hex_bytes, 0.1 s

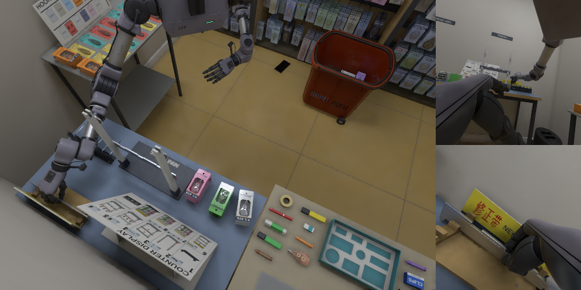R -652 1036 317, -17 93 -31, -42 -36 -84, 0, tips 15 39 123, 21 54 126, 5 54 125, -11 55 122, -30 58 109. L -57 1019 998, -88 46 -9, 17 50 85, 96, tips 15 12 123, 26 -105 124, 5 -106 125, -16 -106 122, -40 -102 103. Base. Camera 1072, -1 88 48, 100 1 0

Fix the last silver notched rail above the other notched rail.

7FF8087F18448157DAFE6800800800800800800800800800800800800800800800800800800800800800000800800800800800800800800800800800800800800800800800800
